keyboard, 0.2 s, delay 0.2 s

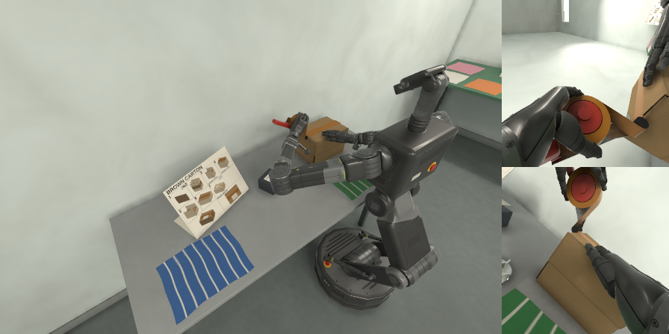R 433 939 1178, -33 90 28, -66 -44 61, 29, tips 56 104 74, 27 144 96, 4 153 101, -18 145 97, -40 123 85. L 219 780 1191, 4 45 89, -58 74 -35, 96, tips 13 10 123, 22 -111 121, 5 -109 125, -12 -107 122, -28 -106 101. Base. Camera 1876, -5 67 74, 100 8 0

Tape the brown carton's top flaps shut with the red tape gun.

R> x3 L> a3 f3 s2 i1 l1 x7
